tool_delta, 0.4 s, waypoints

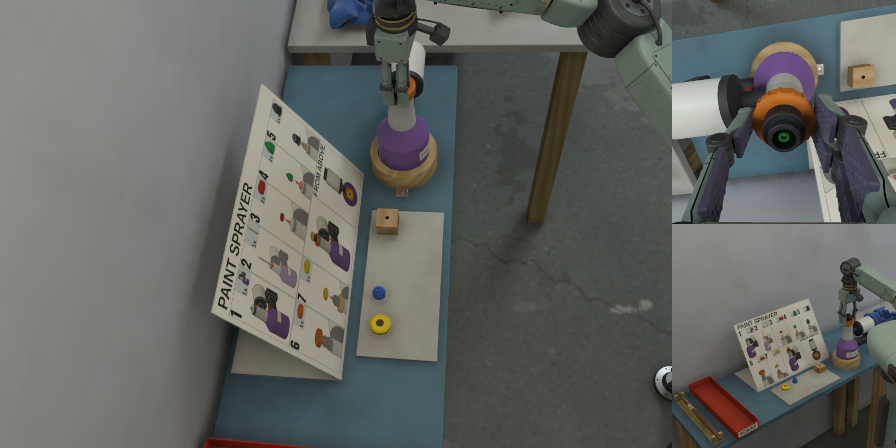R 0 908 831, 0 100 0, -26 0 -96, 53. Base. Camera 1143, -11 85 52, 99 12 0

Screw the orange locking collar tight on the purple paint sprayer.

R500500505500500546491 B500500500
